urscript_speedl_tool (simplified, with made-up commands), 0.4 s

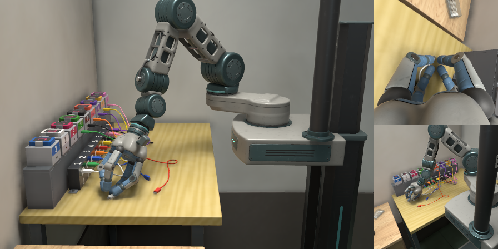R -208 454 983, -38 73 -56, -89 -13 44, 16, tips 0 -18 158, 18 0 157, 0 17 157, -16 0 157. Base. Camera 479, 0 27 96, 100 0 0

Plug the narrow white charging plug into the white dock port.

speedl(in_tool([-0.008, -0.003, 0.007, 0.00, 0.00, 0.00]), a=5)
rq_move(246)
set_thumb([0.000, -0.001, -0.001])
set_index([-0.015, 0.000, 0.000])
set_middle([0.000, -0.015, 0.000])
set_ring([0.015, 0.000, 0.001])
set_base([0.000, 0.000, 0.000])
